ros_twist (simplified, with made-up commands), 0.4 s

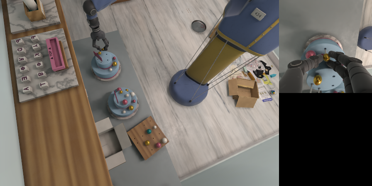R 664 -886 180, 11 21 -97, -69 72 8, 11, tips 0 -18 175, 15 18 177, -15 14 177. Base. Camera 1157 -250 1262, -31 -13 -94, -57 82 7

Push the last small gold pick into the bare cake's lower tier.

twist: {linear: {x: -0.001, y: 0.000, z: -0.035}, angular: {x: 0.00, y: 0.00, z: 0.00}}
gripper: {position: 0.001}
thumb: {thumb_x: 0.000, thumb_y: 0.000, thumb_z: 0.000}
index: {index_x: 0.000, index_y: 0.000, index_z: 0.000}
middle: {middle_x: 0.000, middle_y: 0.000, middle_z: 0.000}
cmd_vel: {linear: {x: 0.000, y: 0.000}, angular: {z: 0.000}}
